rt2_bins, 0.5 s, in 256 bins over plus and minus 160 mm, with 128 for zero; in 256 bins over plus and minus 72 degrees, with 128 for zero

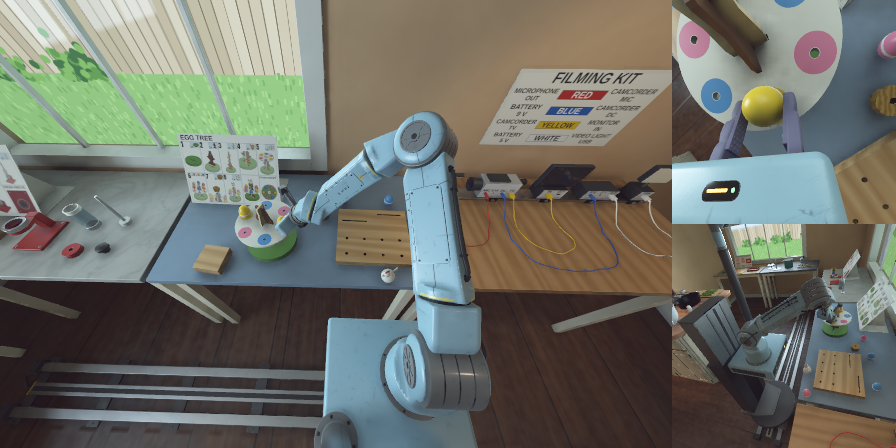R 501 377 158, 34 60 -72, 86 -50 0, 39. Base. Head 2 53. Camera 14 187 777, 61 2 -80, 4 -100 0

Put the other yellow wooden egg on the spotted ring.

0 127 128 122 128 128 128 150 128 128 128 128 128
